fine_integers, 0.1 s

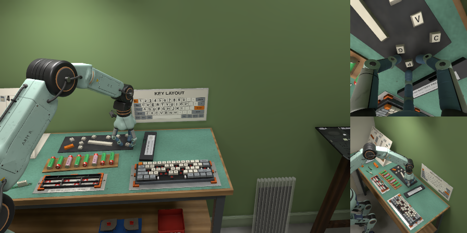R 547 -162 20, -1 0 -100, 46 -89 0, 36, tips 0 -26 147, 22 13 147, -22 13 147. Base. Camera -372 -505 716, 86 11 -50, 14 -99 1
54748,-16178,1958,-30486,-7445,71,3562,0,-2598,14662,2224,1294,14673,-2221,1295,14672,0,0,0

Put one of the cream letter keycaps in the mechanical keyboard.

54763,-16178,1889,-30485,-7445,72,3620,0,-2595,14666,2277,1313,14700,-2274,1314,14700,-4,1,0
